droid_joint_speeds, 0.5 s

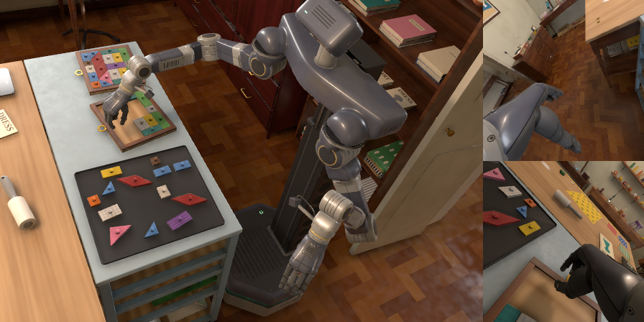R joints 69 68 -84 76 73 -54 -9, 567 -386 78, 0 0 -100, 97 23 0, 10, tips 15 29 125, 15 65 126, 6 43 74, -10 41 65, -21 39 59. L joints 107 38 -61 132 39 -104 16, 310 420 170, 0 0 -100, -87 -50 0, 96, tips 15 12 123, 21 -106 124, 4 -106 125, -13 -107 122, -28 -104 102. Torso joints 617. Base. Camera 848 786 1296, -39 -52 -75, -88 46 14

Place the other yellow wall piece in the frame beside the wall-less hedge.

[-0.57, 0.05, -0.02, -0.13, -0.21, 0.06, 0.43, 0.89, 0.000, 0.000, 0.000, 0.000, 0.000, 0.000, 0.000, 0.000, 0.000, 0.000, 0.000, 0.000, 0.000, 0.000, 0.000, 0.00, 0.00, 0.00, 0.00, 0.00, 0.00, 0.00, 0.00, 0.000, 0.000, 0.000, 0.000, 0.000, 0.000, 0.000, 0.000, 0.000, 0.000, 0.000, 0.000, 0.000, 0.000, 0.000, 0.000, 0.000, 0.000, 0.000]
